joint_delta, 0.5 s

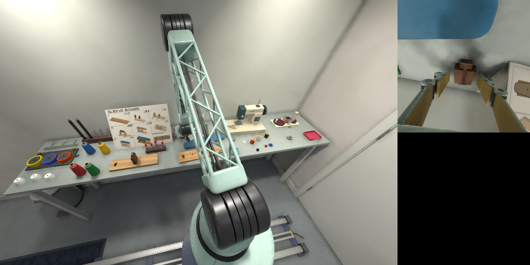R joints 34 58 134 -1 -54 0, 653 -418 29, 56 -36 -74, 54 84 0, 78. Torso joints 218. Base. Camera 30 145 850, 44 -56 -70, -79 -61 0

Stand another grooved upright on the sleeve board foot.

R500500500500500500462
